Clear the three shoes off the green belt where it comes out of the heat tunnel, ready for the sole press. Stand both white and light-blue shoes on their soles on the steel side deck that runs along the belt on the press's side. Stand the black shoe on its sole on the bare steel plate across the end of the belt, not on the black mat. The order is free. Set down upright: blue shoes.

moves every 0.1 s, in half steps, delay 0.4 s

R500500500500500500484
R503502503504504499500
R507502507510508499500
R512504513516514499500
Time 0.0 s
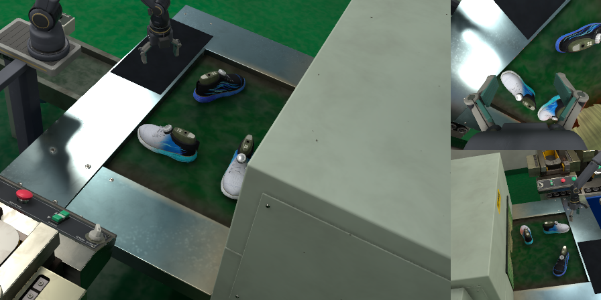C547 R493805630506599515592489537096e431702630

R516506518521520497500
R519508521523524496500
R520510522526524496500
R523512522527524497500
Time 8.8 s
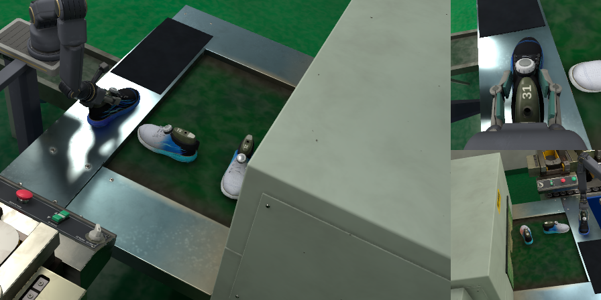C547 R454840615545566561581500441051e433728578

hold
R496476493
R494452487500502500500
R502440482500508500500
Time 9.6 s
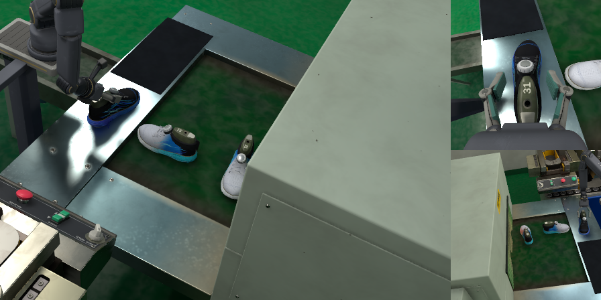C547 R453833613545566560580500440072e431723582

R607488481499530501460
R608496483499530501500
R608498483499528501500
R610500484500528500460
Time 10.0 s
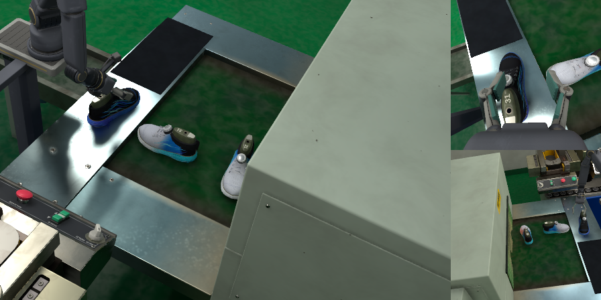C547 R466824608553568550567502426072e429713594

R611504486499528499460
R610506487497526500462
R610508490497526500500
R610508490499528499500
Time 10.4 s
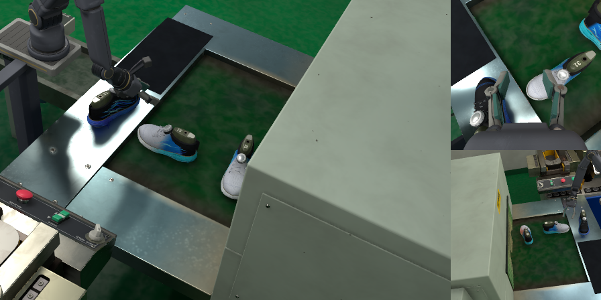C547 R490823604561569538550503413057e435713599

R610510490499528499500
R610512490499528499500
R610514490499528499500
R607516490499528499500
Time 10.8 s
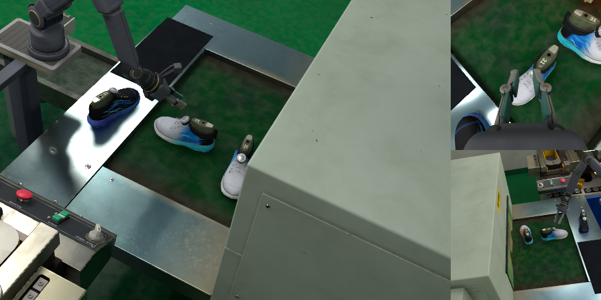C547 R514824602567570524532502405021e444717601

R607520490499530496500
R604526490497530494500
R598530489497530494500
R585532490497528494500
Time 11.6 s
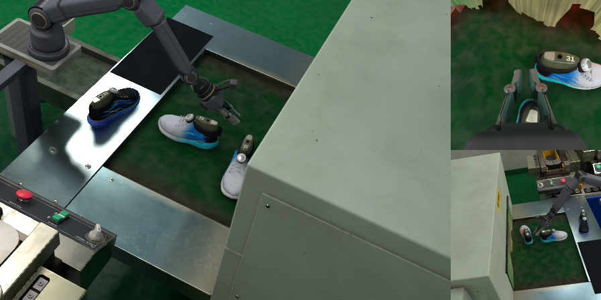C547 R560833597574567493490501401014e469737613

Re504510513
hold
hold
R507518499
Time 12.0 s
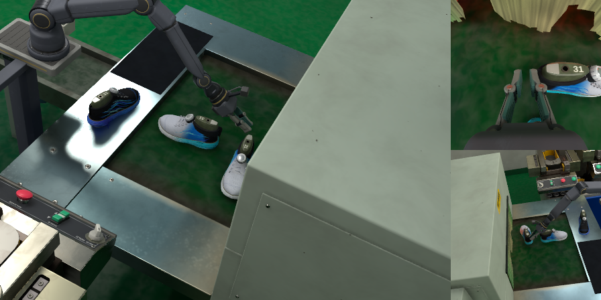C547 R570839596574565482477500403014e478749626

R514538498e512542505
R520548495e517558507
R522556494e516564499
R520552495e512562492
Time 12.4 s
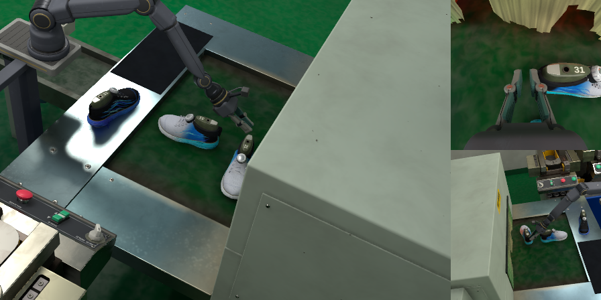C547 R570839596575564482477500403014e478751627

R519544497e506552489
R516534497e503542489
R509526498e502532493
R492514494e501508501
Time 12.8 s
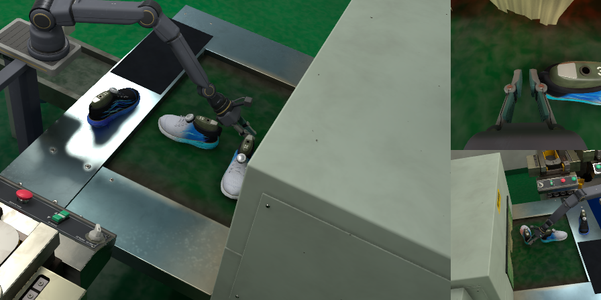C547 R575851595574564482477500403014e481762627

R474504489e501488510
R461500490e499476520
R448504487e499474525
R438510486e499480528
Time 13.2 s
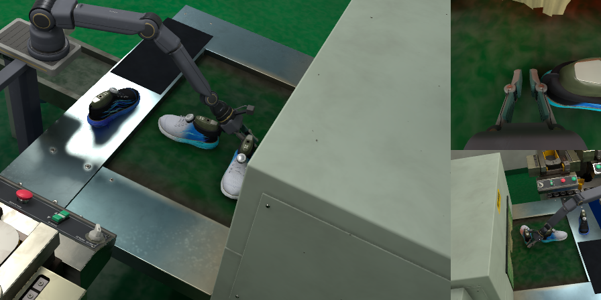C547 R577858594574564482476500403014e482772625

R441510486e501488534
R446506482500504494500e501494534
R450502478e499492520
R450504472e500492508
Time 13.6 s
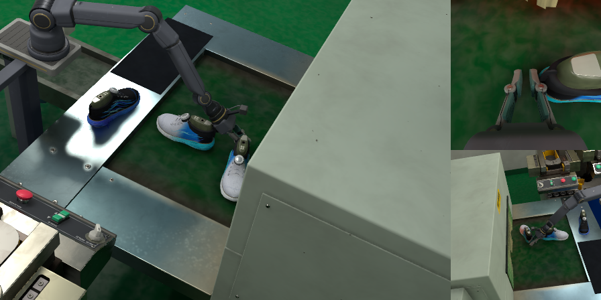C547 R569856593573566483479499402014e482766627

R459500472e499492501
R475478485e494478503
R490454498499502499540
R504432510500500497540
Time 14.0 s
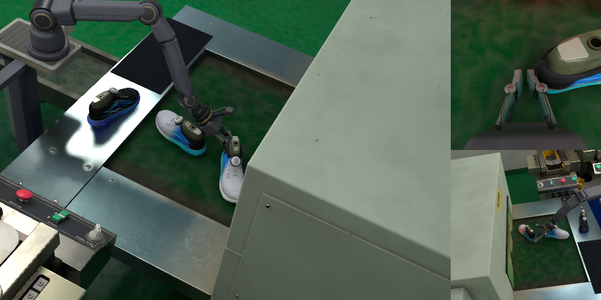C547 R559857590574565484478500402012e482762631

R506424513501502499540
R505424506504508504540
R506426495509514510540
R507436481512524513540
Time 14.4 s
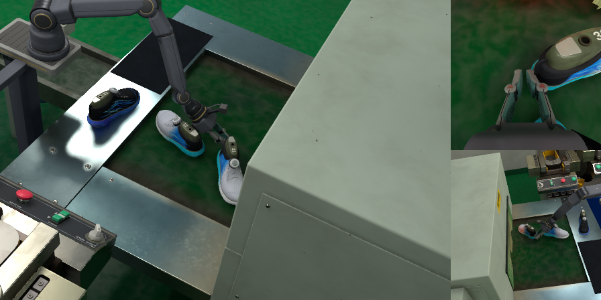C547 R554850588574565482477500403013e480756631

R510448469511532515540
R513460464506534513540
R513470461505536512540
R510484467501538510533
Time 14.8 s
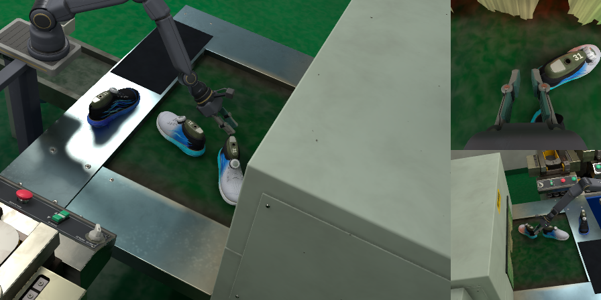C547 R556834589569569480469504405025e475742629

R507492469498538507500
R505500476496538504500
R503504476494538503500
R501508480492536500500e521536527
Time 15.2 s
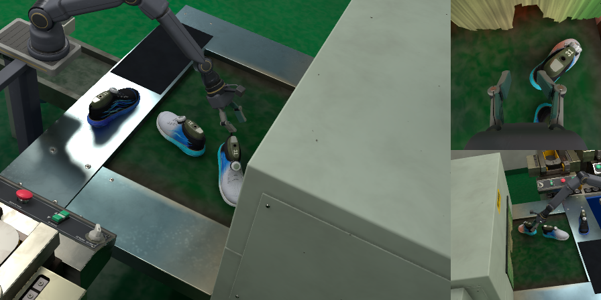C547 R559826583555577468445505417059e470737618

R496512487490536495500e520536531
R493514490488536492500
R491516490486534491500
R489516491486532488500
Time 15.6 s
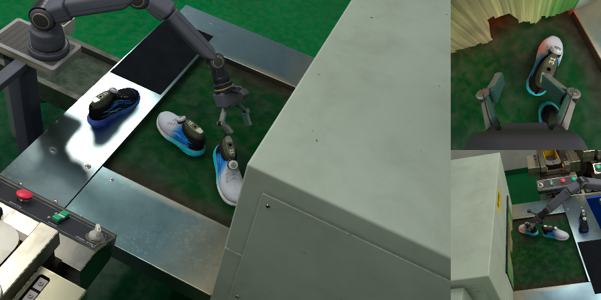C547 R559826577541577451423500436078e474742623

R488516492487530485500
R489516494488526487500
R492512494489522488500
R493508495491516490500
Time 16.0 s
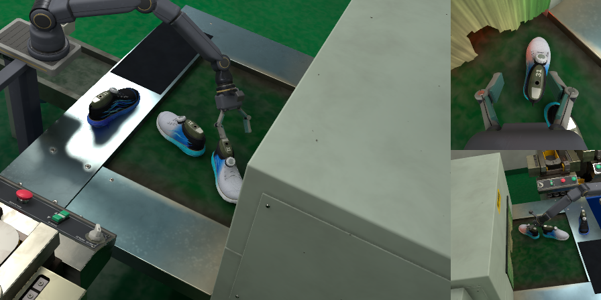C547 R558829575530570435409500459080e479751630

R494506497493512493500
hold
hold
hold
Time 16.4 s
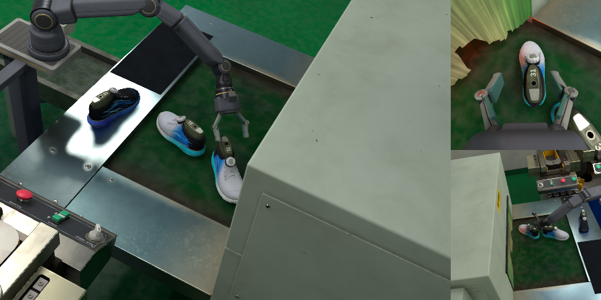C547 R555832573523561424403507476081e481759637

R495514486500496500500
R491530473500494500500
R495542467500494500500
R499546469500494500486
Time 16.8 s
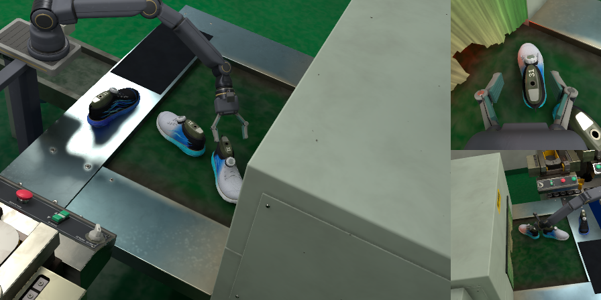C547 R555833573521559422402509480081e482762638

R503540470
R505532476500498500500
R505526485
R503520489
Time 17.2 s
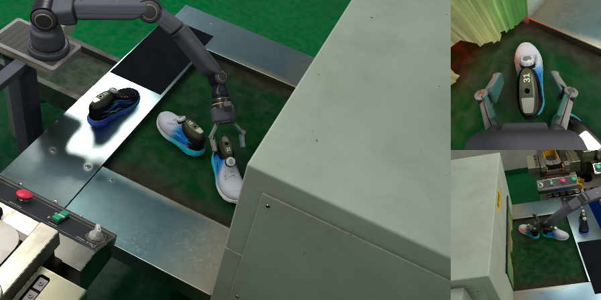C547 R554840568525559423403509476081e482764636

R503510494
R500506494500500500460
R500506494499502501460
R499504493499502501460
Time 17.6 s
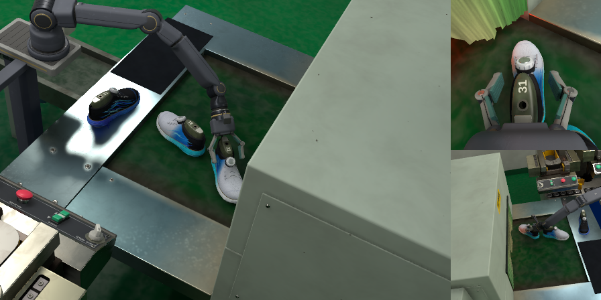C547 R555847563526559423404509475077e483772632

R500506494499500499460
R506506497499500499460
R504506496499500499490
R503504497499498499490
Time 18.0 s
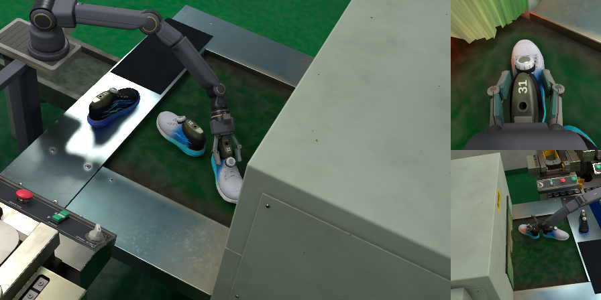C547 R555847563525559424404508474053e483772631

R504498496499498499490
R503490497
R501476501
R497460506
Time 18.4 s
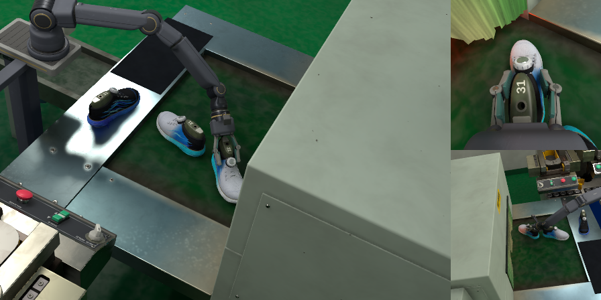C547 R554847563525559423404508475049e483772631

R495454510
R495456510e495466518
R498472507
R499488501
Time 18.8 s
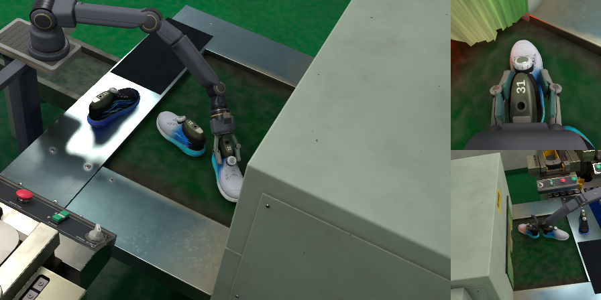C547 R555844563526559423404509474049e483770631

hold
hold
R490478504501502504500
R480454507502504509500
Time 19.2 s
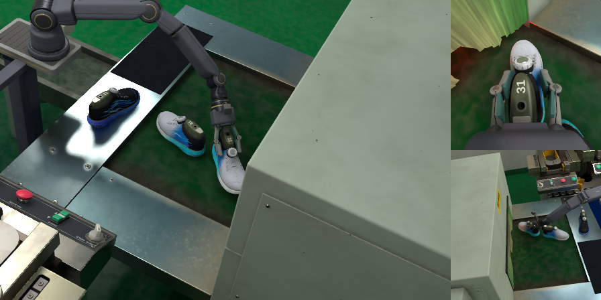C547 R554837564526559423404509474049e482763634

R468432507502504511500
R459420508499504511500
R450412507497502511500
R443412506494500511500
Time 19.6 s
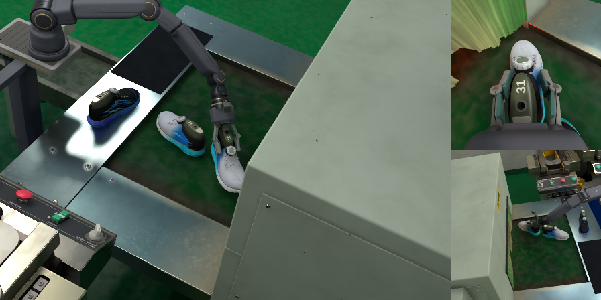C547 R552834565524560424403506475049e481761634

R435416497488500508500
R430422491484498506500e458436540
R425432476480494505500e461450546
R423446459477490502500e468468548
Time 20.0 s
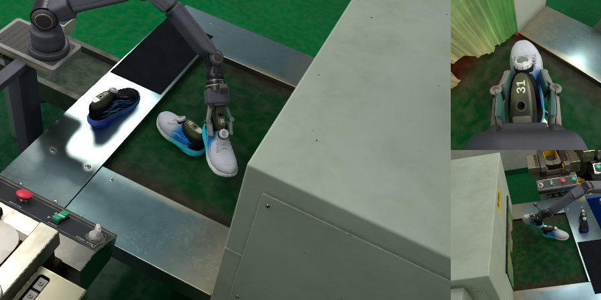C547 R543817566517562423403498476049e476744636

R434472439479488500500e492500542
R449496425483490499500e521540538
R465516416489494499500e543572521
R482530411e556602503
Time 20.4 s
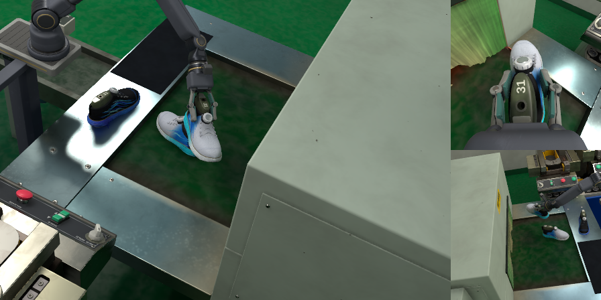C547 R527801563519552417404492473049e467730644

R495542408500500500500
R505548410501500499500
R509552411504502499500e533576429
R511554414507500496500e520550412
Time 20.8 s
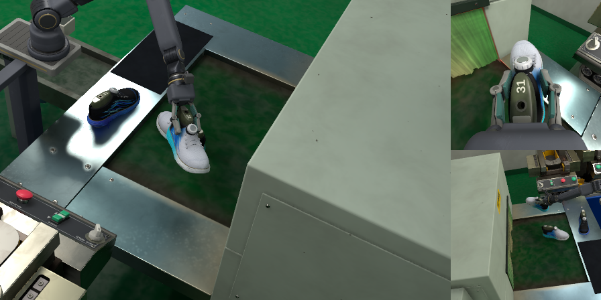C547 R517802546525544414406489467049e470737651

R513556416509498495500e513552410
R514558417510496493500e508552407
R513560416512494492500e497550401
R513558419515490492500e488548397
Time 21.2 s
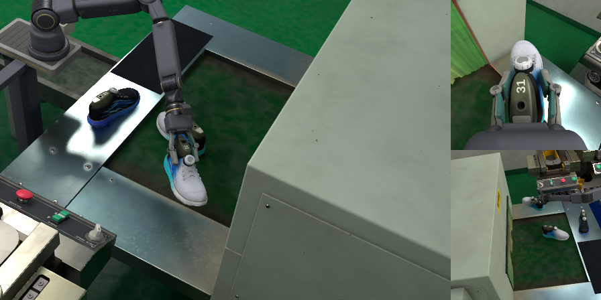C547 R518813526525547415406491467049e481758642

R509556427516490491500
R509552438515490489500
R508544458510492491500
R505536476507494493500
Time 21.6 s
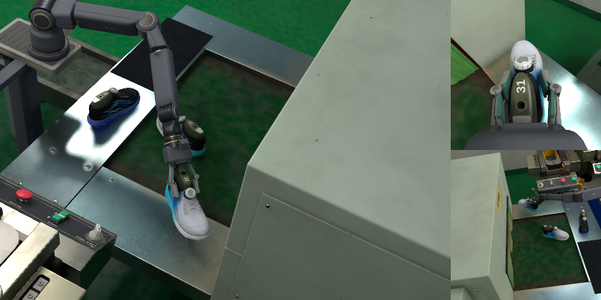C547 R520826507531553421407499463049e482769622

R503528489
R502522496501500499523
R503512500
hold
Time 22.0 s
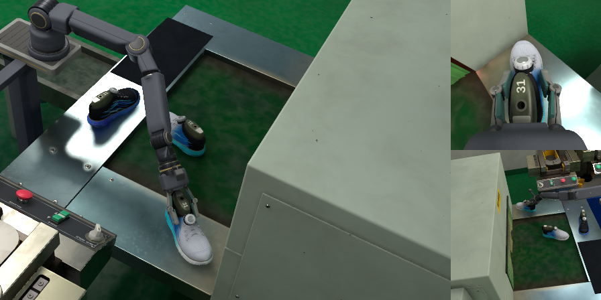C547 R522837496540559429410508456049e477777603

R500506500
hold
hold
hold
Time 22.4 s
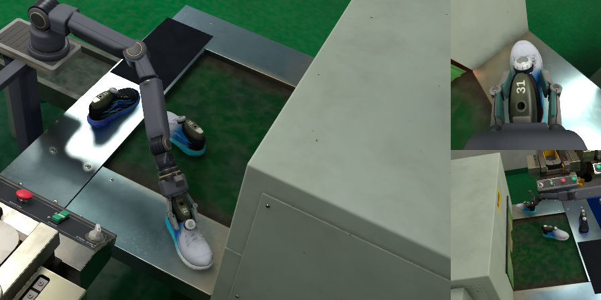C547 R522841495540559430411509456053e475780600

hold
R495484507e508496515
R491462514499500499500
R490446522499504496500
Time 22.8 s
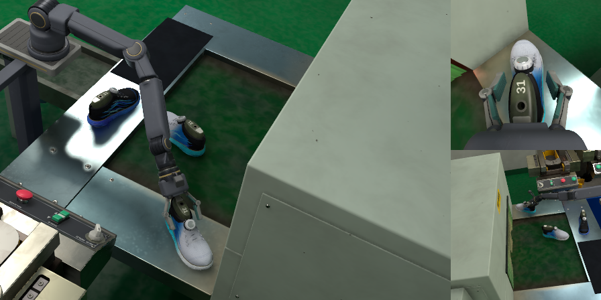C547 R522841495541559430411509456072e475779600

R487442530500512494508
R487452552502520493500
R486466572503528492500e514444579
R487478587508526490500e507436580
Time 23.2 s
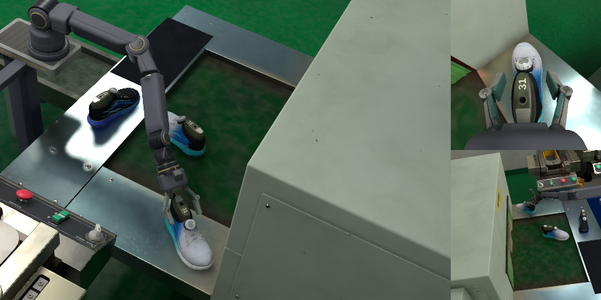C547 R521835497541558430411510456072e477777603

R489488599512520492500e494422568
R489496604514512498500e486418556
R489500604517506501500
R489498604515500505500e463406525
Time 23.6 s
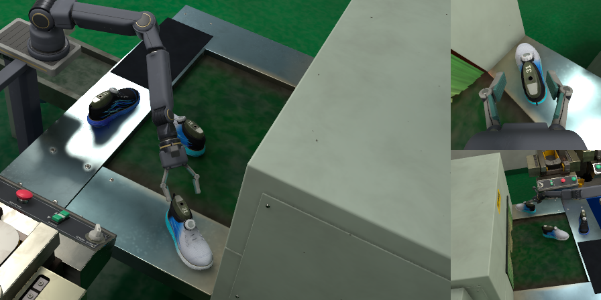C547 R518825510533557425406516471073e480765616

R489496604512494508500e460414525
R489494604508490509500e462430532
R488492603505488512500e461440538
R486490601501486513500e464450546
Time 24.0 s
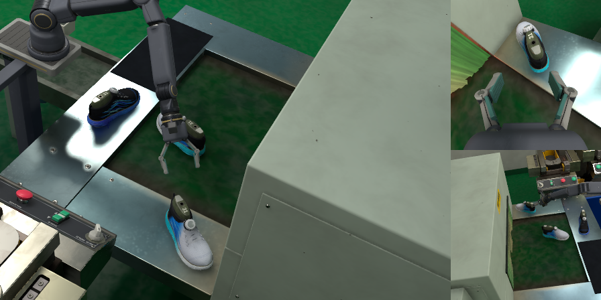C547 R516823532528564429404521481080e478748630

R486490601498484513500
R488492603495482512500
R489494601492480512500
R489502601492478512500e465480556
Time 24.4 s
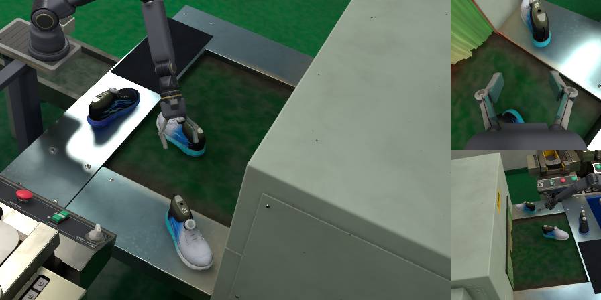C547 R514821555529570434405515474080e470733638

R492512602495474512500e466472525
R498524596501472510500e473470494
R503534587507472510500e487480480
R505538565511476509500e500490473
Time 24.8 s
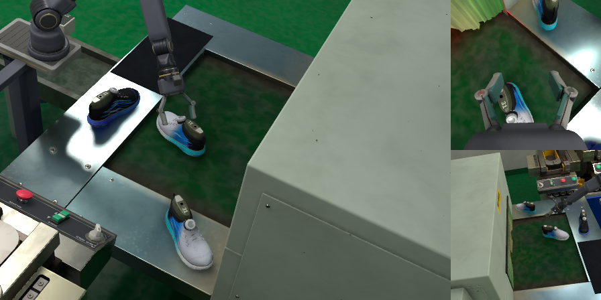C547 R512819577532570436408505460080e462726653

R506538546512482508500e509498465
R507532529511486506500e512500465
R506524513508490506500e510502472
R504514504
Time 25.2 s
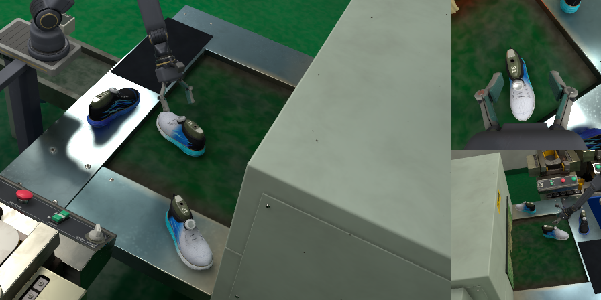C547 R511825598539573444418499442080e457721655

hold
hold
hold
R506516495501496499500
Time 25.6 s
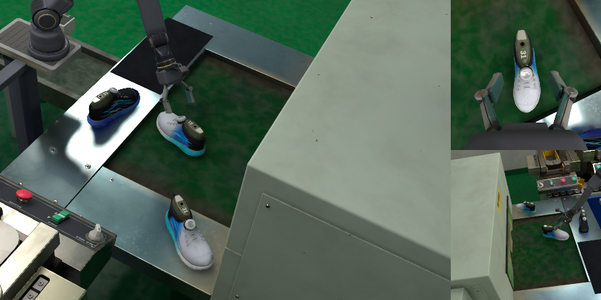C547 R513831603540579453424499435080e459721648

R512532489501492499500e524514440
R515542484500492500500e529522425
R518546484500492500486e531530429
R515542487e526530442
R510534491501498499500e519526456
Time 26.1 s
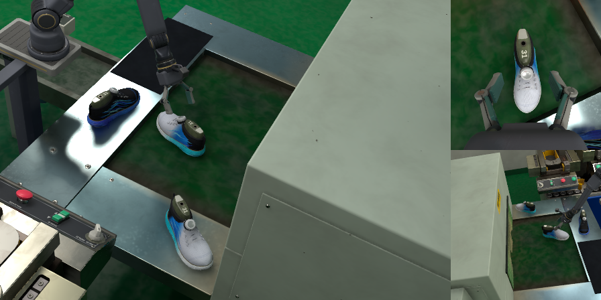C547 R513833602541579454425500434080e460722646

R509526492e513520467
R507518493e508516476
R502510496
hold
